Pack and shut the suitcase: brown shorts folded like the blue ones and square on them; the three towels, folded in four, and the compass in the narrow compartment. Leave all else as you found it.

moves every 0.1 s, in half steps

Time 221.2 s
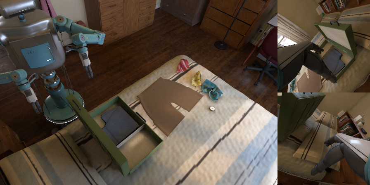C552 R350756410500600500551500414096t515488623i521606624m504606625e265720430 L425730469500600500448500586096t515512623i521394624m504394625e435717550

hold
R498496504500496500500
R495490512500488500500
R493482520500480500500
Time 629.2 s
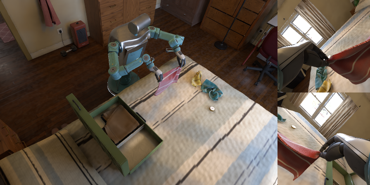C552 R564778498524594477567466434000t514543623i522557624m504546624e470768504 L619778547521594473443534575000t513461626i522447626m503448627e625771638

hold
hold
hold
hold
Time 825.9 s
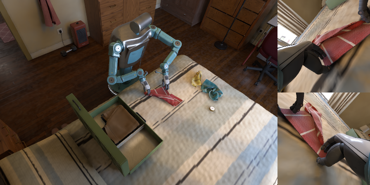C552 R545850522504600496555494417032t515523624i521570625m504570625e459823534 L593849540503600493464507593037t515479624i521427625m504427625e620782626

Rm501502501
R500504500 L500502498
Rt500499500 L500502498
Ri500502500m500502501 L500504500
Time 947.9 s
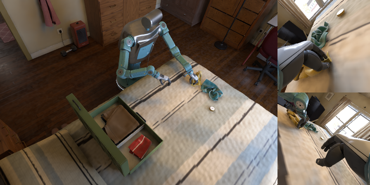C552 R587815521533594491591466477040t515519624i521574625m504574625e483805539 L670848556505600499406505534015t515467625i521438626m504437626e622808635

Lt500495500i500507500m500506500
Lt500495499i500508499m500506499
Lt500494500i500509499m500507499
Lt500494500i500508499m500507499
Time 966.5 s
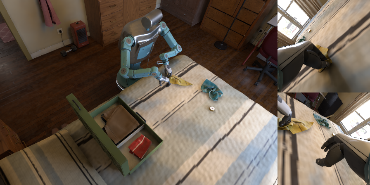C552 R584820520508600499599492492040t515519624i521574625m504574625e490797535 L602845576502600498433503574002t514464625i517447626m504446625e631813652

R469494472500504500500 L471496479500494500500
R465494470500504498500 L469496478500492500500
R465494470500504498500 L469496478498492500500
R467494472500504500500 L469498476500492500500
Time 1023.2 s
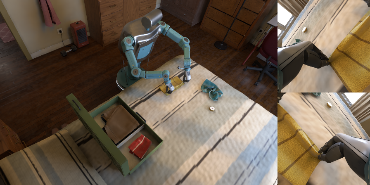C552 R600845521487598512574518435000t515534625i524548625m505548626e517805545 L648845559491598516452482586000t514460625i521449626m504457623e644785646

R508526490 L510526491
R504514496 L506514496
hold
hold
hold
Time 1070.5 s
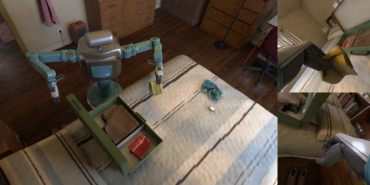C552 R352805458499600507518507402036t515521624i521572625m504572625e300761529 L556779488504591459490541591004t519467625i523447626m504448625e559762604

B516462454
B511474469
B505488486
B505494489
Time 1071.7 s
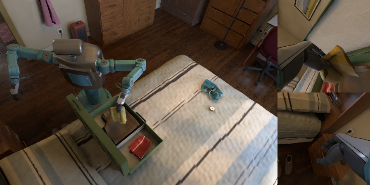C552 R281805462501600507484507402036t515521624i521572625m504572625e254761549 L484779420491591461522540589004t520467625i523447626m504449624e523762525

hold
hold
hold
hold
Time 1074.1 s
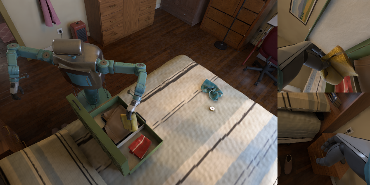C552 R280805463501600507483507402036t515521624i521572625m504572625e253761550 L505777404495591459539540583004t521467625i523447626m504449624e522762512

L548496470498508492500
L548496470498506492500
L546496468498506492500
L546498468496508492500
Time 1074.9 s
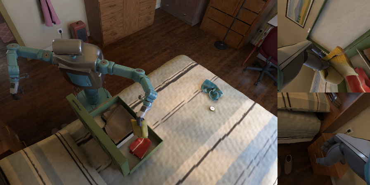C552 R280805463501600507483507402036t515521624i521572625m504572625e253761550 L522776392498590457550538578004t521467625i523448626m504449624e519763495

L506500496498500498500i496516493
hold
hold
hold
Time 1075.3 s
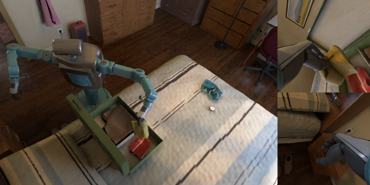C552 R280805463501600507483507402036t515521624i521572625m504572625e253761550 L522776392499590457551538577003t518467625i517447626m504451624e518763495

hold
hold
hold
hold
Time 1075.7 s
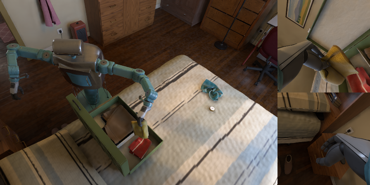C552 R280805463501600507483507402036t515521624i521572625m504572625e253761550 L522776392499590457551538578003t518467625i516447626m504451624e518763495

hold
hold
hold
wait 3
L494500494502502500500
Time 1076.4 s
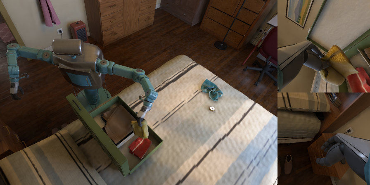C552 R280805463501600507483507402036t515521624i521572625m504572625e253761550 L522776392499590457551538578003t518467625i516447626m504451624e518763495

L487498487502504500500
L479498477500506500500
L475500473500508502500
L471500471500510502500
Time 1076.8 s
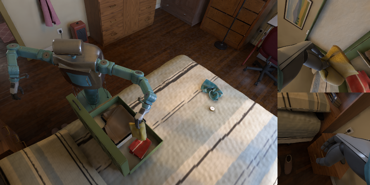C552 R280805463501600507483507402036t515521624i521572625m504572625e253761550 L518776387496590458554538575003t518467625i516447626m504451624e517763490

L471500471500508500500
L472498469500508500500
L474498469500508500500
L472498469500508500500
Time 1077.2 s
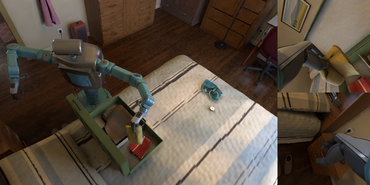C552 R280805463501600507483507402036t515521624i521572625m504572625e253761550 L512776381493590458559538572003t518467625i516447626m504451624e513763482

L471500471500508500500e482488465
L471500471500508500500
L473498471500508500500
L473500471502508500500
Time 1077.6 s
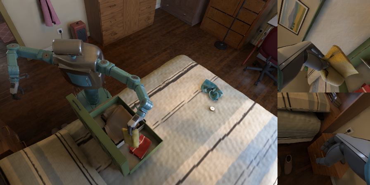C552 R280805463501600507483507402036t515521624i521572625m504572625e253761549 L505776374491591459563537568003t519467625i516447626m504451624e508761474

L473498471500508500500
L477498475500506500500
L483500481500504500500
L491500490500502500500
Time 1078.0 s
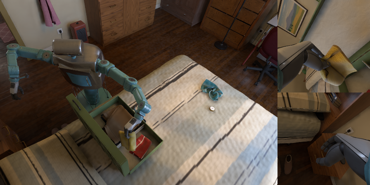C552 R280805463501600507483507402036t515521624i521572625m504572625e253761550 L501776370489591460566537566003t519467625i516446626m504451624e502759467

hold
hold
hold
hold
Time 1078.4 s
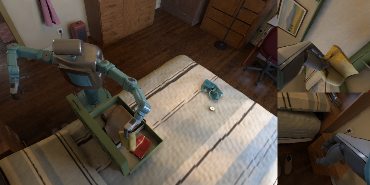C552 R280805463501600507483507402036t515521624i521572625m504572625e253761550 L501776370489591460566537565003t519467625i516446626m504451624e502759467

hold
hold
R500504500 L500506498
R500518498e500506498 L500520498502502500500e495530490
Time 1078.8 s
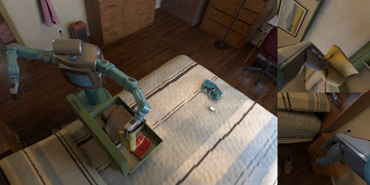C552 R280806463501600507483507402036t515521624i521572625m504572625e253761550 L501777369489591460566537565003t519467625i516446626m504451624e502759467

R500534498502500500500e500514498 L498536496e499558484
R500548496e502520498 L498554494502500500500e505578486
R500556498e504516500 L500556496e508582492
R500554500e506512502 L502554502e508578494
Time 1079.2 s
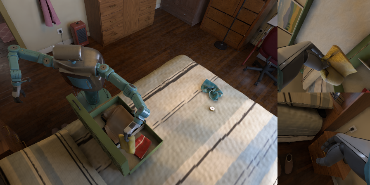C552 R280817462501600508483508402036t515521624i521572625m504572625e253765549 L501788369489591461566537566003t519467625i516447626m504451624e502774464

R500546500e506508502 L500548500e506566494
R500538500e508506500 L500538500e506554494
R500538500e508504500 L500536502e506554494
R500536500e510504500 L500536502e504556492
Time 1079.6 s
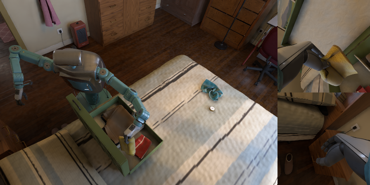C552 R280825462501600508483508402036t515521624i521572625m504572625e255766549 L501797369489591461566537565003t519467625i516447626m504451624e504787463

R500536502e512502501 L500536500e504556492
R500536502e516498503 L500532502e502556492
R500528502e520494503 L500526504e501556488
R500514502498500500500e522488507 L500512504e499544488
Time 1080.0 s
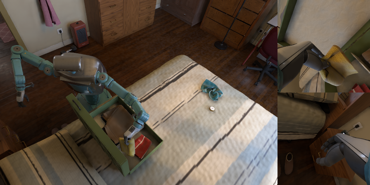C552 R280831462501600508483508402036t515521624i521572625m504572625e258766549 L501803369489591460566537565003t519467625i516447626m504451624e504800461

R500502502e514488507 L500500502498500502500e496520492
R500498502 Le498504498
L500500502500500500500
hold
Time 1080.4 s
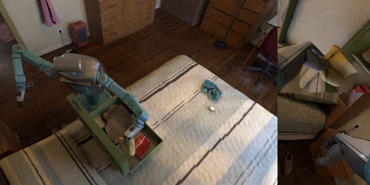C552 R280832463501600507483507402036t515521624i521572625m504572625e260764550 L501803370488591460566538565003t519467625i516446626m504451624e504802460

hold
hold
hold
hold
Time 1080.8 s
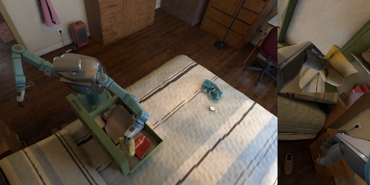C552 R280832463501600507483507402036t515521624i521572625m504572625e260764550 L501803370488591460566537565003t519467625i516446626m504451624e504802460

hold
hold
hold
L506504502500502500500
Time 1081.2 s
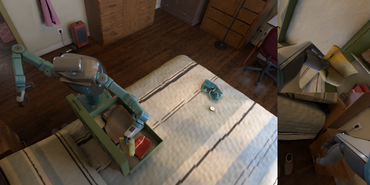C552 R280832463501600507483507402036t515521624i521572625m504572625e260764550 L501803370488591460566537565003t519467625i516446626m504451624e504802460

L512508505
L516514505500504498500
L520518507500504498500
L522520509500504500500
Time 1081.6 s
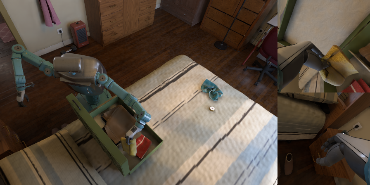C552 R280832463501600507483507402036t515521624i521572625m504572625e260764550 L504805371488591460568537564003t519467625i516446626m504451624e504802461

L521518511498502502500t498478493
L521518513
L521518513498500502500
L521516513
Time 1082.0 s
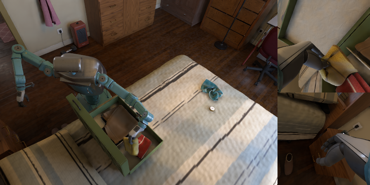C552 R280832463501600507483507402036t515521624i521572625m504572625e260764550 L509810374486590459568539562003t519466625i516446626m504450624e506804463

L521516513498500502500m501504498
L523514513
L523514513496498500500
L523514513496498500500
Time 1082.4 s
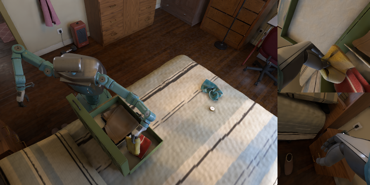C552 R280832463501600507483507402036t515521624i521572625m504572625e260764550 L513812376486589457567540562003t519466625i516446626m504450624e508805467

L523516515498500502500
L523516513498500502500
L521518511
L521518511498500500500
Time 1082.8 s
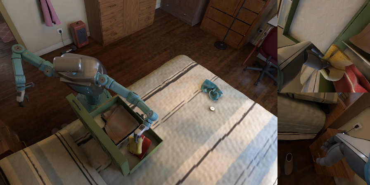C552 R280832463501600507483507402036t515521624i521572625m504572625e260764550 L519816379485588456567542562003t519466625i516446626m504450624e509806469

L521518511498500502500
L521518513
L521518513498498500500
L521518513498498500500
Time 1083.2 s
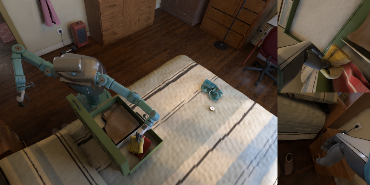C552 R280832463501600507483507402036t515521624i521572625m504572625e260764550 L523820381485588454566543561003t519466625i516446626m504450624e510807471

L521516511498500502500
L518514509498500502500
L512512507
hold
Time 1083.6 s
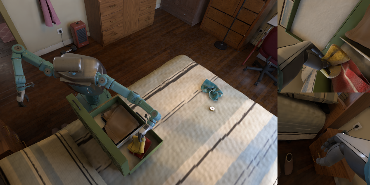C552 R280832463501600507483507402036t515521624i521572625m504572625e260764550 L526823383484587453566545561003t519465625i516446626m504450624e510807472

L502502500
hold
hold
hold
L504504502
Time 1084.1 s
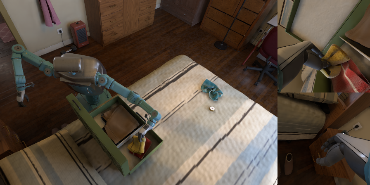C552 R280832463501600507483507402036t515521624i521572625m504572625e260764550 L527823383484587453566545561003t519465625i516445626m504450624e510807472

L508508504500500498500
L512512507
L516514509500500498500
L516516509500498498500
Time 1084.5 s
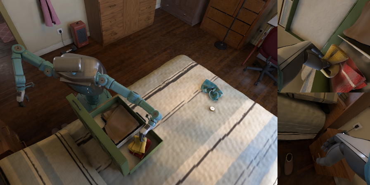C552 R280832463501600507483507402036t515521624i521572625m504572625e260764550 L530826385486587453566544561003t519466625i516446626m504450624e510807472

L516516509500498496500
L516516509502500496500
L518516507
L516516507502500498500
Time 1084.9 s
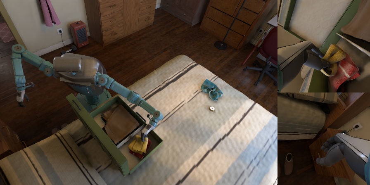C552 R280832463501600507483507402036t515521624i521572625m504572625e260764550 L533829386487588454567542561003t519466625i516446626m504450624e510807471

L516518509502500496500
L516518507502498494500
L514520505
L512522505502500494500
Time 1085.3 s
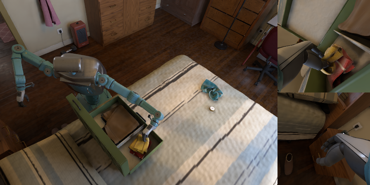C552 R280832463501600507483507402036t515521624i521572625m504572625e260764550 L536833388490589455568539562003t519466625i516446626m504450624e510806471

L510522504502500494500
L508516504502500494500
L506512502
L504508502
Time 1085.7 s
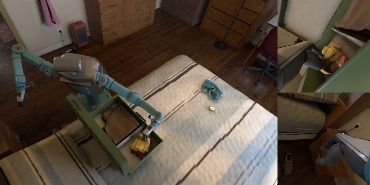C552 R280832463501600507483507402036t515521624i521572625m504572625e260764550 L538836389493589456569536563003t519466625i516446626m504450624e510807471

hold
L502502500
hold
hold
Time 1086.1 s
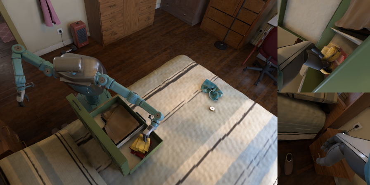C552 R280832463501600507483507402036t515521624i521572625m504572625e260764550 L538837389493590456569536563003t519466625i516446626m504450624e510807470

L500500500
hold
Lt497487495i504510497m500498500
Lt497501498i504496499m500487501
L502500500502498500500t496511499i502484500m500484501
Lt495512500i502483500m500480501
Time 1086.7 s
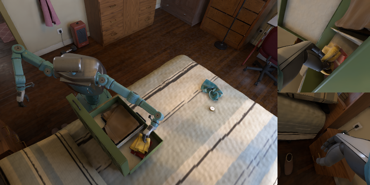C552 R280832463501600507483507402036t515521624i521572625m504572625e260764550 L538837389493590456569536563009t519468624i520443626m504443624e510807471

L502500500t496513500i502483498m500487501
Lt497510500i502491498m500493500
Li500498499m500499500
Lt499505500i499502501
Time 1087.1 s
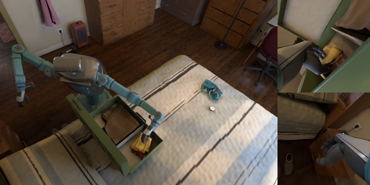C552 R280832463501600507483507402036t515521624i521572625m504572625e260764550 L538837389494590457568536564039t514481624i522425625m504428625e510806470

Lt500499500i499499501
Lt501492500i500501500m500501500
Lt502488499i500503499m500502499
Lt502488498i500505499m500503499
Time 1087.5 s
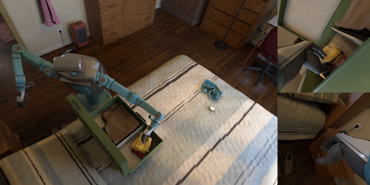C552 R280832463501600507483507402036t515521624i521572625m504572625e260764550 L538837389494590457568536564032t515475624i521427625m504429625e510806470

Lt501493499
Lt500499500i500501500m500502500
Li500499500
L502498502t500503501
L506494508502500496500
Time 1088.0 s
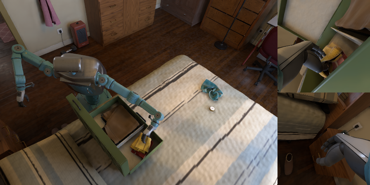C552 R280832463501600507483507402036t515521624i521572625m504572625e260764550 L538837389494590457568536564024t516470623i521430625m504432625e510806470

L511488513504500492500t500502501
L517480517506500492500i500499501
L519472519508500492500t500502500
L519468521510500491500
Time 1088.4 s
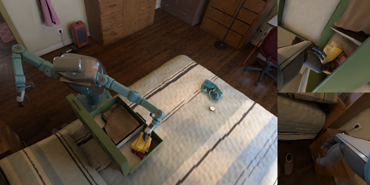C552 R280832463501600507483507402036t515521624i521572625m504572625e260764550 L542833392499592461570529565027t516472624i521428625m504432625e511803471

L517466519508500490500t500501500
L511464517506498492500t500506501m500496501
L505464514506498494500
L502478508t500504500
